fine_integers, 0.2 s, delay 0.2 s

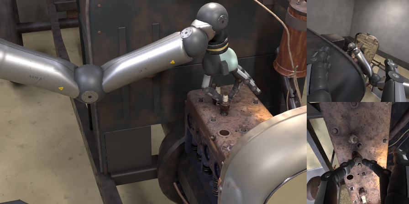R 740 -260 111, 21 1 -98, 98 -6 20, 16, tips 0 -16 143, 23 86 141, 0 17 147, -23 85 142. L 466 34 484, 54 -84 -11, -82 -55 16, 126, tips 0 76 145, 23 -74 147, 0 -74 147, -23 -74 147. Camera 291 -1276 782, 20 82 -53, 97 -25 -1
74005,-25979,11131,21811,20526,2321,1576,0,-1627,14350,2303,8643,14128,0,1719,14651,-2303,8539,14217,46559,3432,48425,17449,-7752,14310,12610,0,7575,14485,2303,-7410,14652,0,-7410,14652,-2303,-7410,14652

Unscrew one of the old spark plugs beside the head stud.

74022,-26099,11163,29182,9308,3020,1175,0,-1616,14457,2303,10286,12905,0,1411,14650,-2303,10234,12864,46523,3449,48438,17451,-7760,14317,12610,0,7576,14485,2303,-7410,14652,0,-7410,14652,-2303,-7410,14652
